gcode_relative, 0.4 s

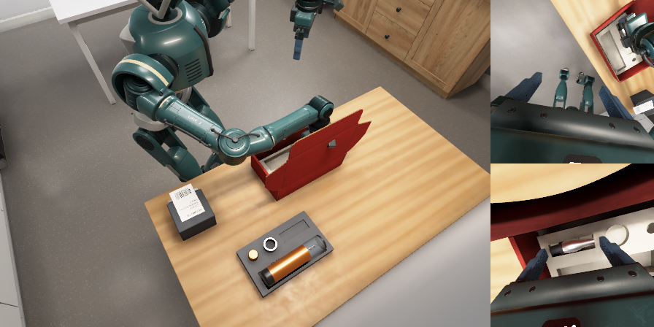R 579 -84 863, 16 -13 -98, -66 -75 -1, 99. L 433 118 1145, 0 0 -100, 0 -100 0, 110. Base. Camera 547 -737 1730, -19 52 -83, 94 33 -1

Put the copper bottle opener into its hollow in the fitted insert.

T1 G91 G1 X-64.7 Y-51.4 Z43.8 A2.6 B-1.3 C-14.9 S98.9
